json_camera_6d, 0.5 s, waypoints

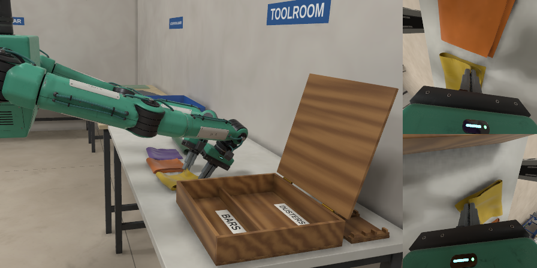R 5 161 1406, -55 81 20, -80 -43 -42, 3. L -58 131 1505, -43 89 -12, 80 44 41, 3. Base. Camera 1378, 4 -97 -24
{"right": {"position": [0.005, 0.161, 1.406], "rotation": [0.251, 0.392, -0.885, -0.797, -0.435, -0.419], "gripper": 0.003}, "left": {"position": [-0.058, 0.131, 1.505], "rotation": [-0.419, -0.079, 0.905, 0.799, 0.440, 0.409], "gripper": 0.003}, "base": [0.000, 0.000, 0.000]}

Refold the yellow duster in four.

{"right": {"position": [0.004, 0.159, 1.406], "rotation": [0.251, 0.392, -0.885, -0.797, -0.435, -0.419], "gripper": 0.005}, "left": {"position": [-0.058, 0.131, 1.505], "rotation": [-0.419, -0.079, 0.904, 0.799, 0.441, 0.409], "gripper": 0.005}, "base": [0.000, 0.000, 0.000]}
